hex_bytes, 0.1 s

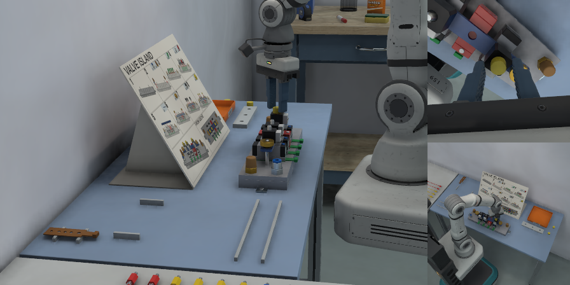R 143 447 1662, 0 100 0, -53 0 85, 34. Camera 566, -1 31 95, 100 2 0

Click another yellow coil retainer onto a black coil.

7DE844750800800800B13
